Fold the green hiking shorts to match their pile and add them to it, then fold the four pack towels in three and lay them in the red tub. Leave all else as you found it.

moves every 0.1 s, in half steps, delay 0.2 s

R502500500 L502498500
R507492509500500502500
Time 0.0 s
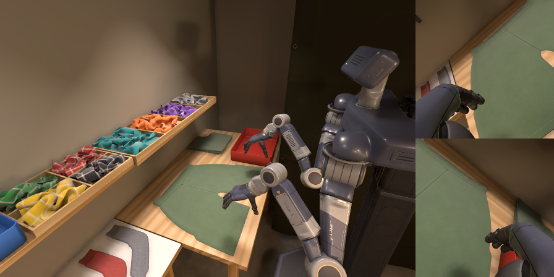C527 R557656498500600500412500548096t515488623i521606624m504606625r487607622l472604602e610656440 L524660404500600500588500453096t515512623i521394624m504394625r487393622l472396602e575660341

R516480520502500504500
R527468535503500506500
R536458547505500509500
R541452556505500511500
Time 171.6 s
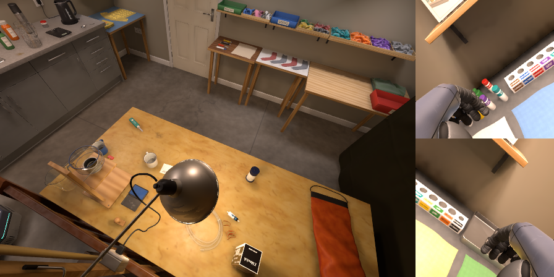C553 R000719213493599484460483410060t515509624i521585626m504584625r488585621l472587609e000726301 L052718162493598484540517590060t515491624i521416626m504416625r488415622l473413609e067733239

B546460500
B543462499
B539466499
B533472499
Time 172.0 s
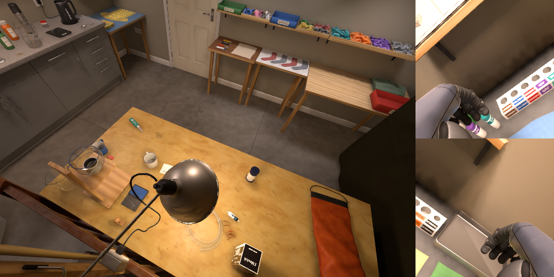C553 R000719202494599484460483410060t515509624i521585626m504584625r488585621l472587609e000726290 L027718151493598484540517590060t515491624i521416626m504416625r488415622l473413609e042733228

B525478499
B516485500
B507494500
hold
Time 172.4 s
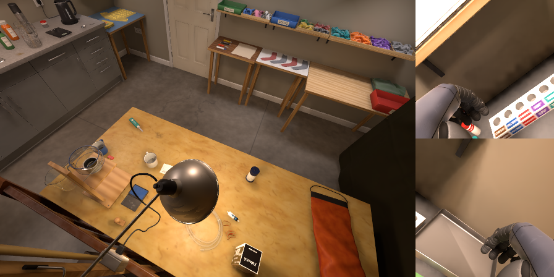C553 R000719195494599484460483410060t515509624i521585626m504584625r488585621l472587609e000727284 L012718144493599484541517590060t515491624i521416626m504416625r488415622l473413609e028733221

hold
hold
hold
hold
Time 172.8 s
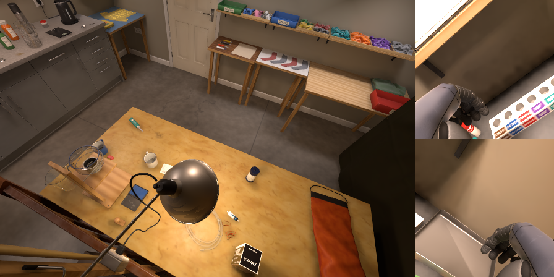C553 R000718196493598484460483410060t515509624i521585626m504584625r488585621l472587609e000727283 L013718145493598484540518590060t515491624i521416626m504416625r488415622l473413609e028733221

hold
hold
hold
hold
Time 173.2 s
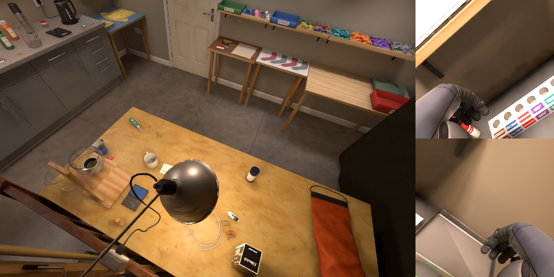C553 R000719195493599484460483410060t515509624i521585626m504584625r488585621l472587609e000726283 L012718144493598484541517590060t515491624i521416626m504416625r488415622l473413609e028733221

R498504502500496500500t500502500i500498500m500497500r500497500l500497500 L489504511500504500500t500496500i500502500m500503500r500502500l500503500
R496510502500490500500t500510500i500490500m500495500r500495500l500490500 L474510524500510498500t500494500i500510500m500510500r500505500l500506500
R494516501502484500500t500505500m500495500l500495500 L459516537500516498500t500494500i500505500m500505500
R492518501502478502500t500504500i500495500m500495500r500495500l500496500 L450518546500520498500t500495501i500505500m500505500r500505500l500505500
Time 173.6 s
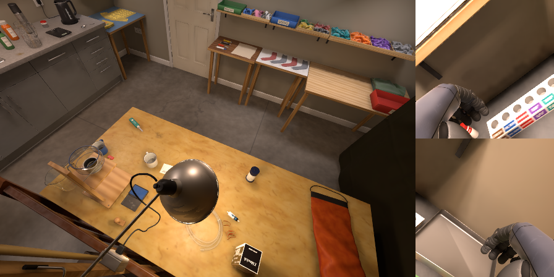C553 R000720195494599484463483409054t515512625i521581626m504582625r488582621l472583609e000727284 L009720147493599485544517588053t515488624i521419626m504419625r488417622l473416609e029734223

R490522501502476502500t500503500i500498500m500495500r500495500l500497500 L441522551500524498500t500496501i500503500m500503500r500505500l500505500
R490524501502476500500m500496500r500495500l500497500 L437524555502526498500t500496500r500505500
R490524501504474500500t500503500i500497500m500499500 L437524557502526498500t500496499i500504499
R488524501504474502500t501513498i500492499m500496499 L437524557502526498500t501488498i500507499m500504499
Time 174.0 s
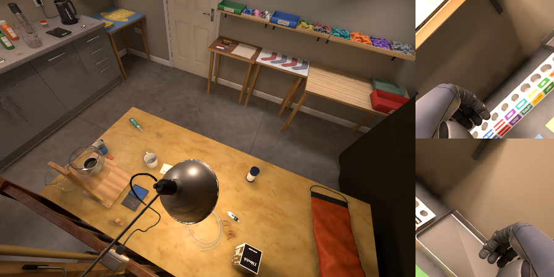C553 R000725195496599485480485403043t515517625i521575626m504576625r488576621l472577609e000727287 L000725158493599486559515579042t515482625i521425626m504425625r488424622l473423609e034736231

R490524501502474502500t500501500i501500500m500499500 L437526555500526498500t499500500i500499500m500501500
R490524501502474502500i500502500 L437526555500526498500t500503500m500499500
R490524501502474500500i500504500 L437524557502526498500
R490524501502474500500e481488506 L437524557502526498500t500502500i500499500m500499500
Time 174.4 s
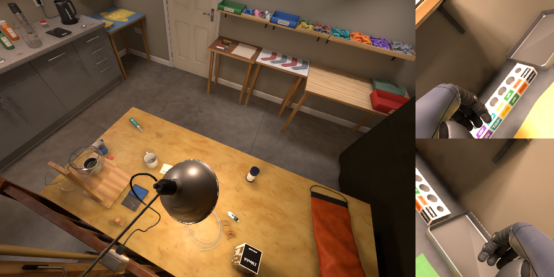C553 R000730195497599487500487401037t515522624i521573625m504574625r488575621l472577609e000726289 L000730170492599489574513566037t515479624i521427625m504427625r488425622l473423609e039736236

R490524501502476502500 L437526555502526498500
R490524501504476502500 L437526555502526498500
R490524501504474500500 L437524555500526498500
R490524501502474500500 L439524555500524498500
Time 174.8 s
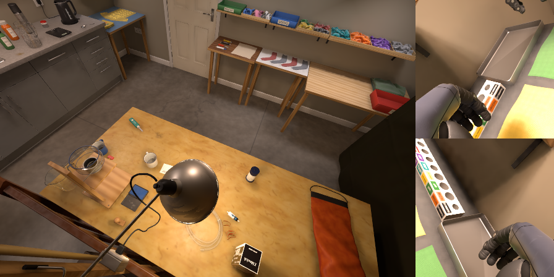C553 R000736195499599489520489403040t515519625i521574625m504574625r488575621l472577609e000724290 L000736182493599492586511550040t515481624i521426625m504425625r488425622l473423609e040736236

R492524501502474502500 L437524557502524498500
R492522501502474502500 L437524557502526498500
R490524499502474500500 L437524555500526498500
R490524499504474502500 L437524555502526498500
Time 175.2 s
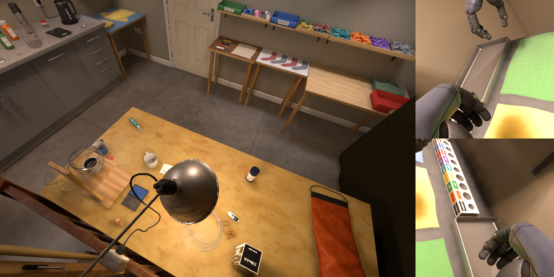C553 R000742196500600491539491408040t515519625i521574625m504574625r488575621l472577609e000721289 L000742195494600494594508532040t515481624i521426625m504425625r488425622l473423609e037736235

R490524501504476502500 L439524555502526498500
R490524501502476502500 L439524555500526498500
R492522499502474502500 L437524557500526498500
R492522499504474500500 L437524557502526498500
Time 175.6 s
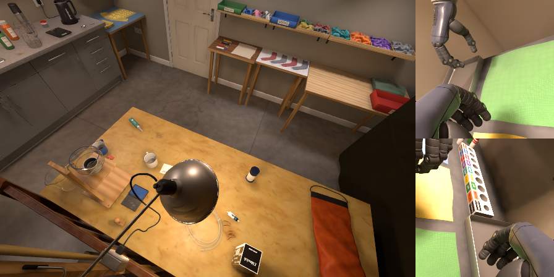C553 R000748195501600493557494418040t515519625i521574625m504574625r488575621l472577609e000718285 L000748207495600496599505512040t515481624i521426625m504425625r488425622l473423609e030735232

R490524501504474500500 L439524555502526498500e456490496
R490524501502474502500 L439524555502524498500
R492522501502474502500e480478478 L437522555502524500500
R492522499502476502500 L437522555502526500500
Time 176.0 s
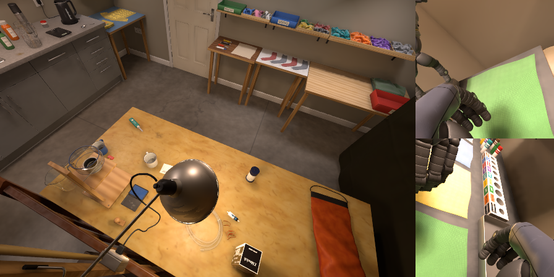C553 R000754195501600496572496431040t515519625i521574625m504574625r488575621l472577609e000714281 L000754219497600498600502493040t515481624i521426625m504425625r488425622l473423609e020733230

R490524499504476502500 L437524557500526498500
R492524501504474500500 L439524555500524498500
R492522501502476500500 L441522551502524500500
R494520499502478502500 L448520546502522500500
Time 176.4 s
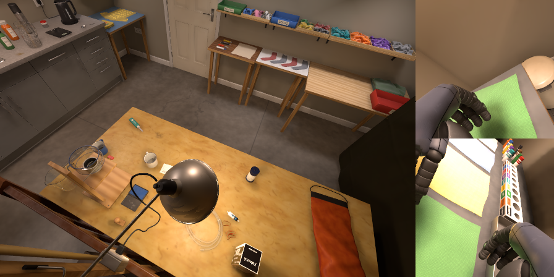C553 R000759195501600499585498447040t515519625i521574625m504574625r488575621l472577609e000710274 L000759232499600499596500473040t515481624i521426625m504425625r488425622l473423609e008727229

R496514500502482502500 L459514539500516500500
R498510502502488502500 L472510528500512500500
L487504515
R502500500500498500500
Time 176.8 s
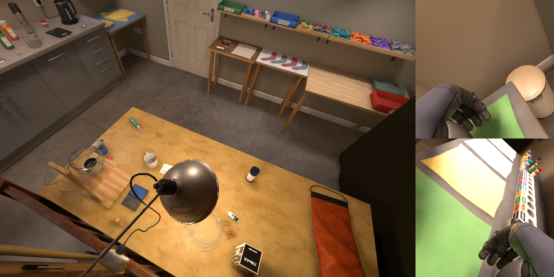C553 R000763195500600500591500459040t515519625i521574625m504574625r488575621l472577609e000707269 L000763240501600500592499460040t515481624i521426625m504425625r488425622l473423609e000721229

hold
hold
hold
hold
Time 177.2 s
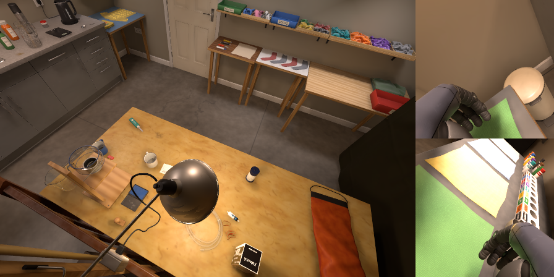C553 R000763195500600500591500460040t515519625i521574625m504574625r488575621l472577609e000707269 L000763240500600500592500460040t515481624i521426625m504425625r488425622l473423609e000721229

L502498500
L502498498
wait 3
R504508502 L504510502
R502522504 L506522502
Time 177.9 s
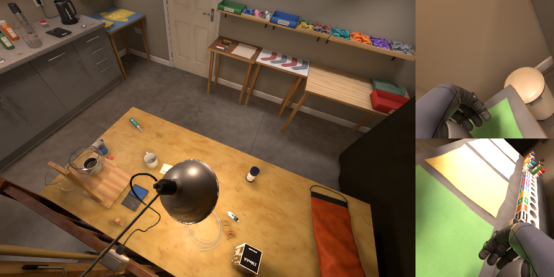C553 R000763195500600500591500460040t515519625i521574625m504574625r488575621l472577609e000707269 L000763240500600500592500460040t515481624i521426625m504425625r488425622l473423609e000721229

R502532504 L508532503
R502536504 L506536501
R501538506 L508540501
R501538506 L508540503
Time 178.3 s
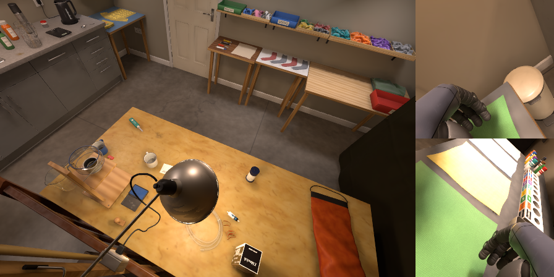C553 R000769196501600500591500460040t515519625i521574625m504574625r488575621l472577609e000709268 L000769240500600500592500460040t515481624i521426625m504425625r488425622l473423609e000722229

R502532504 L506532502
R502524502 L506524501
R504512502
L502502502
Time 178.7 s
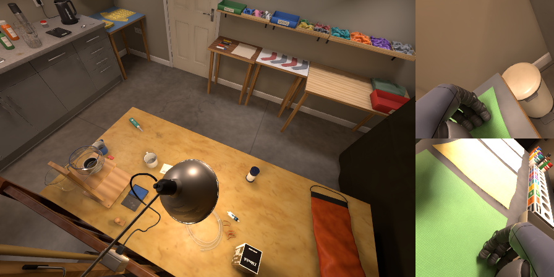C553 R000777197500600500591500460040t515519625i521574625m504574625r488575621l472577609e000710266 L000777240500600500592500460040t515481624i521426625m504425625r488425622l473423609e000723230

hold
hold
R502502502498500498500 L504502500502502502500
R502504502498500496500 L504504500502502504500i500499500
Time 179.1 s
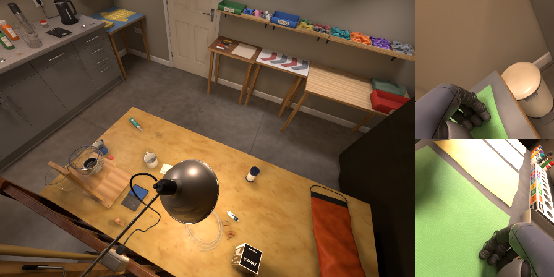C553 R000778197500600500591500460040t515519624i521574625m504574625r488575621l472577609e000710266 L000778240500600500592500460039t515481624i521426625m504426625r488425622l473423609e000723230

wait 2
Rt501501500 Lt500500501
hold
Rt501505500i500497500m500496500r500496500l500496500 Lt500497500i500504500m500504500r500504500l500505500
R504506500t500505500i500496500m500495500l500495500 L506506499t500495500m500505500r500505500
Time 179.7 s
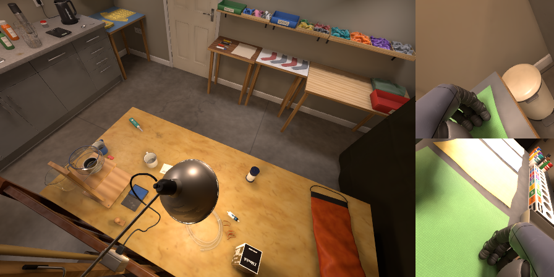C553 R000778197501600499592499460040t515519624i521574625m504574625r488575621l472577609e000710265 L000778241498600501591502459040t515481624i521426625m504426625r488425622l473423609e000723230

R506506501i500496500m500495500r500496500l500495500 L508506497t500495500i500504500m500505500r500505500l500505500
R510506499t500505500i500496500m500495500r500496500l500495500 L508506497t500495500i500504500m500505500r500505500l500505500
R510506499t500506500i500496500m500495500r500496500l500495500 L508506497t500495500i500504500m500505500r500505500l500505500
R512506499i500496501m500495500r500496500l500495500 L510506497t500495500i500504500m500505500r500505500l500505500
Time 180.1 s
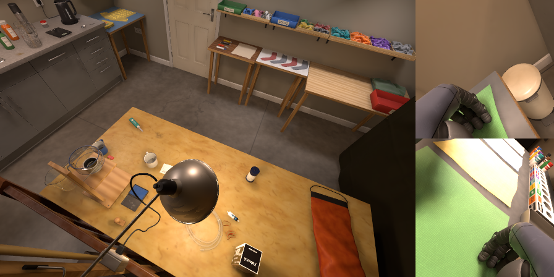C553 R000778196501600500591499460036t515518625i521569625m504568625r488570621l472571609e000710265 L000778240498600500591502459031t515478625i521430625m504432625r488431622l473430609e001723230

R512506499t500508499i500496500m500495500r500496500l500495500 L510506497t500495500i500504500m500505500r500505500l500505500
R512506497t500510499i500495500m500495500r500496500l500495500 L508506497t500495500i500504500m500505500r500505500l500505500
R514506497t500511499i500494500m500495500r500496500l500495500 L508506497t500495500i500505500m500505500r500505500l500505500
R514506497i500495500m500495500r500496500l500495500e498500500 L510506497t500495500i500505500m500505500r500505500l500505500
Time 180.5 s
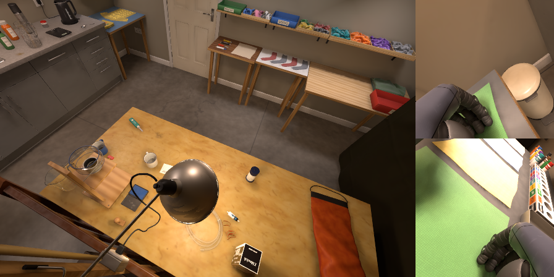C553 R000778196500600500591500460032t515516625i521564625m504562626r488565621l472564609e000710266 L000778240498600500591502459020t515473625i521436625m504438625r488438622l472436609e002724229

R512506499i500494500m500495500r500496500l500495500 L510506497t500495500i500505500m500505500r500505500l500505500
R512506497t500513499i500494500m500494500r500496500l500494500 L510506497t500495500i500505500m500505500r500505500l500505500
R514506497i500494500m500494500r500496500l500494500 Lt500495500i500505500m500505500r500505500l500505500
R514506497t501514499i500494500m500495500r500496500l500495500 L508506499t499495500i500505500m500505500r500505500l500505500
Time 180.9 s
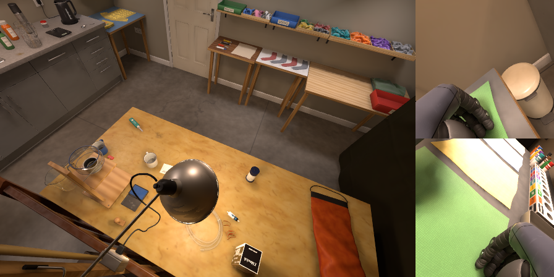C553 R000778195500600500591500459025t514516625i521557626m504555626r488560621l472558609e000710266 L000778239498600501591502459008t516466624i521442625m504444625r488444622l472443609e004725229

R514506497t501514499i500495500r500496500 L510506497t499495500i500505500m500504500
Rt501515499r500496500 Lt500494500i500505500
Rt501515498r500496500 Lt500495500
Rt501516499r500496500 Lt500493498i500504499m500502499
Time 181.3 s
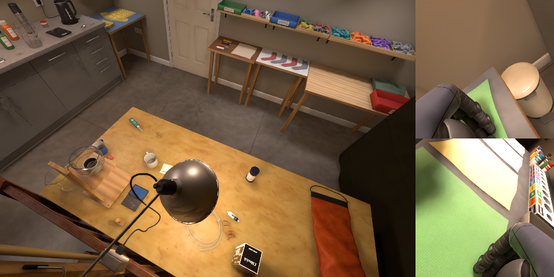C553 R000778195500600500591500460016t514520626i521550626m504551626r488555621l472553609e000711266 L000778239498600501591502459000t516461625i521448626m504449625r488449622l472447609e005726229

Rt501516499 Lt501482493i499510496m500504498
Lt502473487i499514493m501506496
Rt500517498 Lt505463479i498520490m501508495
Rt500519497 Lt506463477i497521489m501508495
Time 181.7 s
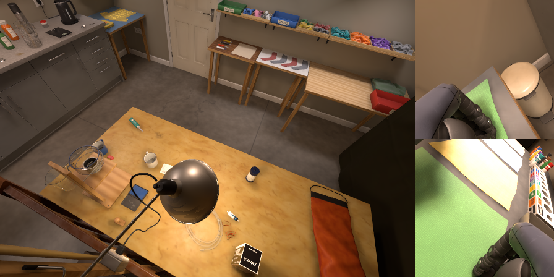C553 R000778195500600500591499459010t515525627i521549625m504550626r488551621l472553609e000711266 L000778239498600501591502459000t515457624i522450625m504452624r488449622l472447609e005726229

Rt501524494i500496498m500497498 Lt506463477i495521489m500509495
Rt503533488i499490495m501494496 Li497522488
Rt505534485i499488494m501493496 Li497523488
Rt507541477i498483490m501492495 Lt505480489i498515493m502506497
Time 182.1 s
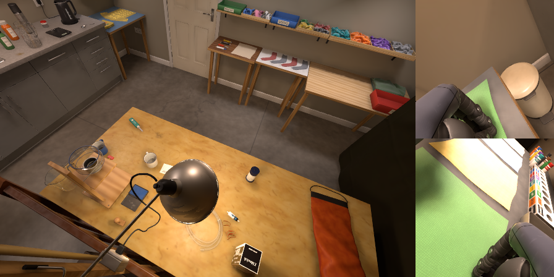C553 R000778195501600500591499460000t514538625i521546624m504548624r488551621l472553609e000711266 L000778239498600501591502459000t513451621i522450625m503452624r488449622l472447609e005726229

Rt507538478i500485491m500493496 Lt505484492i498513494m502504498
Rt506530485i501489494m499495498 Lt505483491i498513494m502505498
Rt504520490i501493496m498497498 Lt505480489i499515493m501506497
Rt503513494i501494497m500498499 Lt505484491i501513495m501505498
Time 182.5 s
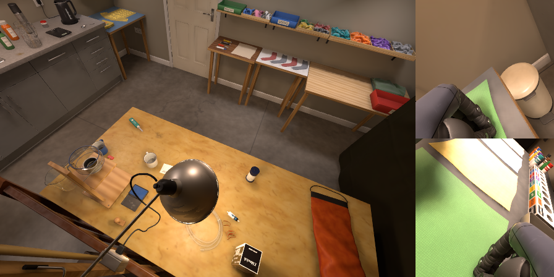C553 R000778195501600499591498460000t513543623i520548624m504549624r488551621l472553609e000711266 L000778239498600501591502459000t512451622i519449625m503451624r488449622l472447609e005726229

Rt506527485i499486493m501494497 Lt504489493i502511496m501503498
Rt507536477i497481489m502490495 Lt502494496i500507497m500502499
Rt506529484i498487494m501496498r499505501l499505501 L506502502500500500500t500501499i499500500m499496501r499495501l499495501
R504500502t504497501i502513503m499518503r498523503l496518503 Lt499523504i501480504m498478505r498478503l497481503
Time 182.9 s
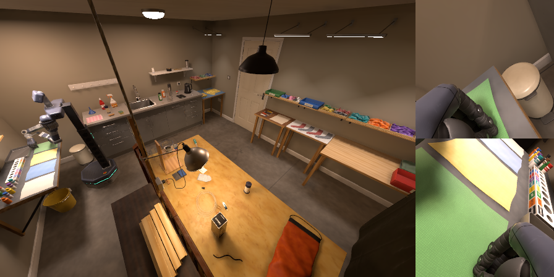C538 R000836626501600498562498422000t512545622i520549624m504549624r488551621l472553609e000769685 L000836655498600502562502421000t514452621i523451625m503451624r488449622l472447609e007784599

R504498500t502462504i501536503m499535503r499540501l499535500 L504500498t499546504i501458503m497459504r497461501l499463499
R504496500t501454503i499544501m500543500r501533500l501534496 L503498501t500548501i503456501m499457501r500462498l500467497
R504494498t500459501i499539498m501537498l502521495 L503498501t501532498i499464496m501470498r502476497
R502492499i498522496m501521496r501511498l502512496 L502494499t501514498i498486497m504480496r502490498l502489496
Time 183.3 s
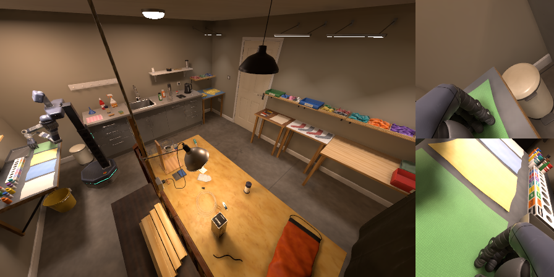C538 R000836626501600498562498422047t515517626i522579628m504581627r487586624l470586610e000769685 L000835655498600502562503421059t513491625i525414629m501418628r485413624l470414610e007784599

R502490499i499506499m500505499 L502490499t501504500i497494498m503493498
R504490500m500498501 L504490498m501499500
R503490501i500497501 L503492501i499499499
R501492502 L501492502i500497498m500503500
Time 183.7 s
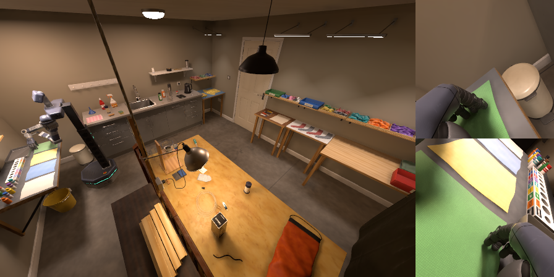C538 R000834626501600498562498422086t515497625i521598625m504599625r488597622l472597606e000769686 L000834655499600502562502421086t514504624i522406627m504401625r487403622l472403606e007784599

R500494504 L499494503t501499500i500497498
R498496505 L498496505t501499501i500497498
R498496505 L499496507499500498500i500497498
R498496505 L498496505i500496497
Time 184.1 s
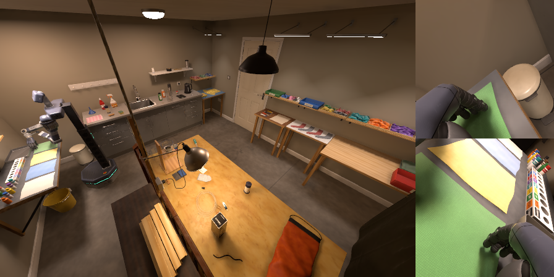C538 R000833627501600498562498422084t515497624i521596625m504597625r488597622l472597606e000768686 L000833655499600502562502421083t515504624i521408628m504404625r487403622l472403606e007783600

R499496507 L498498505t500499500
R498496505 L501498506
R498498505501500502500 L498498505i500498499
R498498505 L498498505
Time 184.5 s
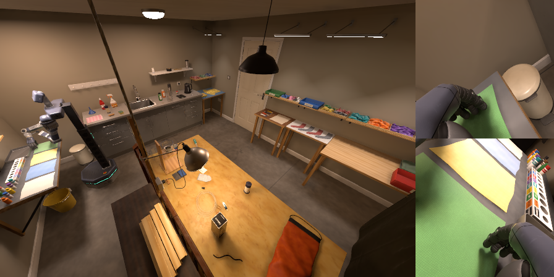C538 R000833628501600498562498422084t515497624i521596625m504597625r488597622l472597606e000768686 L000833657500600501562501421083t515503625i521404625m504404625r487403622l472403606e005782601

R499498507 L498498505
R498498505 L498498505
R500498504 L500498504
R501498502 L501498502
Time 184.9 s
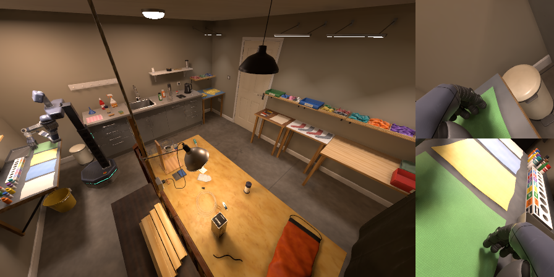C538 R000833630501600499562498422084t515497624i521596625m504597625r488597622l472597606e000767686 L000833658500600501562501421084t515503624i521403625m504404625r487403622l472403606e004781601

L500500500
R503500501 L502502499
R503504501 L503504501
R503506501 L503506501
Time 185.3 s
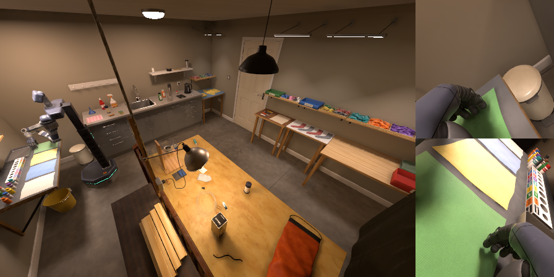C538 R000833630501600499562498422084t515497624i521596625m504597625r488597622l472597606e000767686 L000833658499600501562502421084t515503624i521403625m504404625r487403622l472403606e003781602

R504506498 L502506499
R504506498 L504506498
R502508499 L504508498
R503506501 L502508499
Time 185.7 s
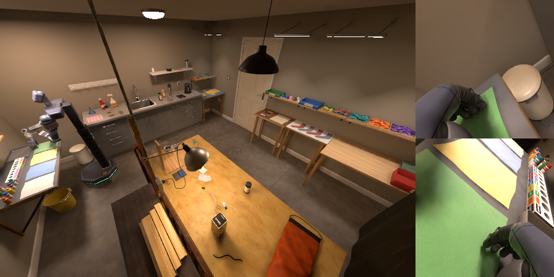C538 R000835630501600499562498422084t515497624i521596625m504597625r488597622l472597606e000768686 L000834658499600501562501421084t515503624i521403625m504404625r487403622l472403606e003781602

R504504500 L502506499
R504504498
L504502500
Rt500501500
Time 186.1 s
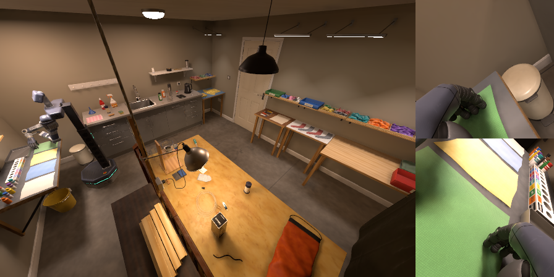C538 R000836630501600499562498422085t515497624i521596625m504597625r488597622l472597606e000768685 L000836658499600501562501421084t515503624i521403625m504404625r487403622l472403606e003781602

Rm499499500 L502500499
hold
Rl500502499 Lt501499500i500502500m500501500r500501500l501504502
Rt500510500i500491500m500491500r500491500l500495502 L504502498t500491500i500511500m500510500r500509500l501512503
R506502498t500513500i500488500m500488500r500489500l500493503 L505502496t500488500i500513500m500512500r500512500
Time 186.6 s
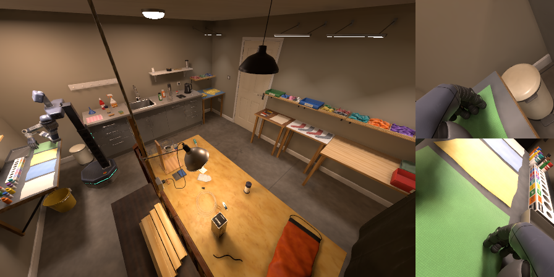C538 R000836630501600499562499422085t515496624i521596625m504597625r488597622l472598606e000768685 L000836658499600501562501421084t515503624i521404625m504404625r487404622l472404606e003781602

R507502495t500513500i500489500m500488500r500489500 L507502495t500487500i500506500m500512500r500511500l500507501
R508502494t500511501i500496500m500498500r500495500l500493502 L507502495t500494500i500505500m500505500r500505500
R508504494t502530497i500487499m500493499r500496500l500493501 L507504495t500494500m500503500r500502500
R508504494t503546490i500479497m500489498 L507504495t501494500r500501500
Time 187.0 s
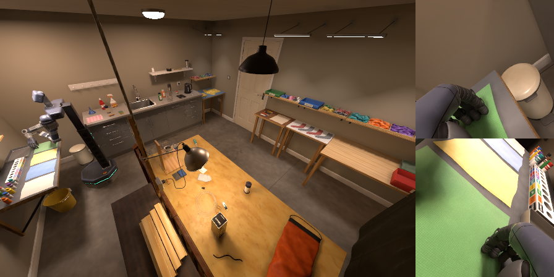C538 R000836629500600499562499422065t515504624i521584626m504585625r488585622l472590609e000768685 L000836658500600501562501421065t514496624i521415625m504416625r487416622l473415609e004782601

R510504493t504549487i500478496m500487498 L506504493t501494500
R508502492t499484502i500510501m500502501 L508504492t501482500i500509500m500504500
R505500496t498467507i500519502m500507501 L508504494t502468496i500516499m500509499
Rm500510502 L506504498t500498500i500498500m500499500
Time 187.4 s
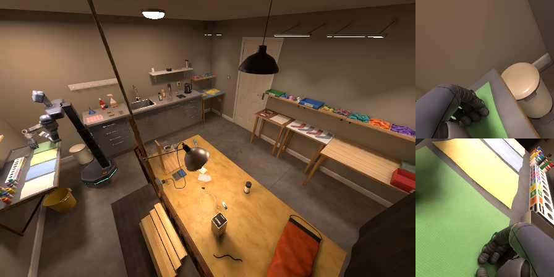C538 R000837628501600499562499422011t517544618i521565623m504574624r488583622l472585609e000769685 L000836656500600501562501421056t515491624i521420625m504418625r487417622l473415609e005782601

Rt499483501m500504501
R500500500t499486500i500501500m500501500 L500500500500500500500t499516501i500488500
Rt499486501i500499500m500499500 Lt499514501i500496500
R503500501t499489501 Lt499511500
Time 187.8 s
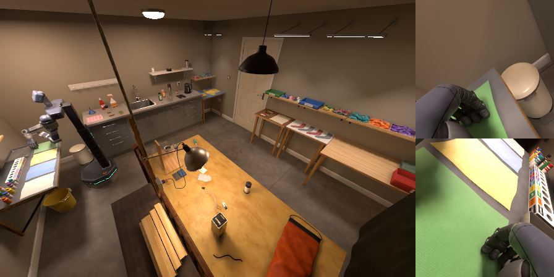C538 R000836627501600499562499422053t515515624i521584625m504583625r488583622l472585609e000769685 L000836656500600501562501421051t515484624i521418625m504418625r487417622l473415609e005782600

Rt500492500i500499500
Rt500495500 Lt500505500
hold
R501502502t500499500 L503502501t500501500
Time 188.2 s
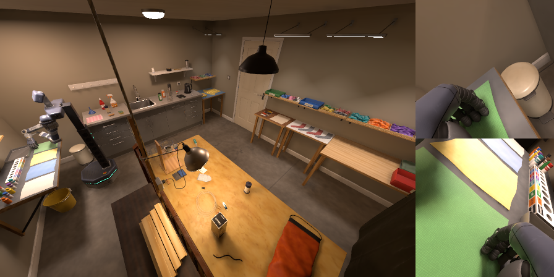C538 R000836627501600499562499422061t515506624i521583625m504583625r488583622l472585609e000769685 L000836656500600501562501421061t515493624i521417625m504417625r487417622l473415609e005783600

R501504502t501500500 L504504500t500499500
R503506501t500501500 L504506500
Rt500501500 Lt501497500
Rt500502500
R506506504t500503500 L505506502t501496501
R509506507t500504500 L509506505t501495501m500501501
R512506508t501505500 L511506506t502494501
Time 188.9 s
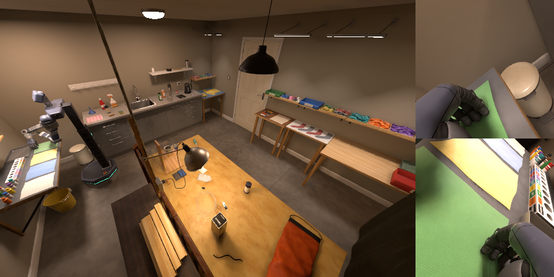C538 R000836627500600499562499422061t515507624i521583625m504583625r488583622l472585609e000769685 L000836656500600501562501421061t514493624i521417625m504417625r487417622l473415609e005782600

R514506507t502505501 L514506507t503493500
R514504507t504506501 L515506509t504492500
R515504509t506506501 L515508509
R514506507t508506501 L515508509t505494500
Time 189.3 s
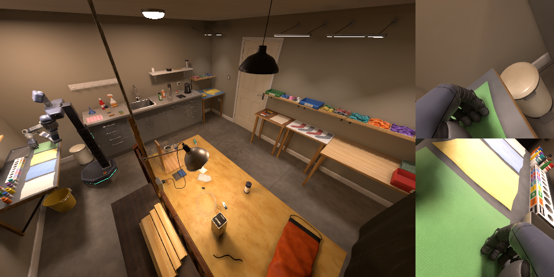C538 R000836628500600499562499422060t510508624i521583625m504582625r488583622l472585609e000770687 L000836657499600501562501421058t512491624i521417625m504418626r487417622l473415609e006783601

R514506507t508506500 L515508509t506494500m500499500
R517506510t509506500 L517508508
Rt510506500 L514506507t507495500
R510506504t510505500
